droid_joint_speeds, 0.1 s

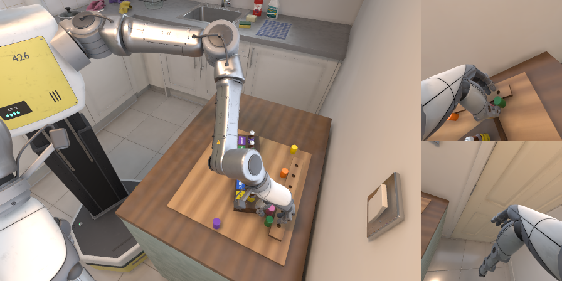R joints 81 37 -47 93 -126 97 -120, 661 -26 327, 0 0 -100, 100 0 0, 104, tips 9 -10 133, 25 112 135, 7 113 135, -11 113 131. L joints 76 61 -105 91 47 -58 110, 742 389 66, 0 0 -100, -79 -62 0, 38, tips 14 -24 134, 26 -78 135, 7 -78 136, -11 -44 71. Torso joints 813. Base. Camera 843 67 699, -52 44 -73, 64 77 0

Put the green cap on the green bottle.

[0.01, 0.00, 0.00, 0.00, 0.01, 0.00, 0.00, 0.00, 0.000, 0.000, 0.000, 0.000, 0.000, 0.000, 0.000, 0.000, 0.000, 0.000, 0.000, 0.000, 0.03, -0.06, -0.23, -0.03, -0.14, 0.10, 0.23, 0.73, 0.000, 0.000, 0.000, 0.000, 0.000, 0.000, 0.000, 0.000, 0.000, 0.000, 0.000, 0.000, -0.005, 0.000, 0.000, 0.00]
